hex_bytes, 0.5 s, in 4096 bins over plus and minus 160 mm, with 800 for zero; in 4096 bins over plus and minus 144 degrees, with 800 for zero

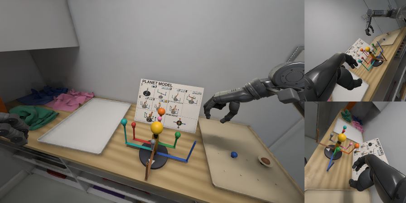R 273 255 310, 0 100 1, -84 0 54, 35, tips 15 22 124, 23 72 125, 6 72 126, -10 40 66, -22 39 60. L -267 196 111, 30 91 29, -65 42 -63, 42, tips 15 -18 124, 24 -75 125, 6 -75 125, -10 -40 66, -22 -39 59. Base. Head -23 23. Camera 1274, 4 53 84, 100 -7 0

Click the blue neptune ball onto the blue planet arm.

5282E4829800800800A308008008008008008008008008008008008008008008008057FF7FE8008008008F4800800800800800800800800800800800800800800800800800800800800
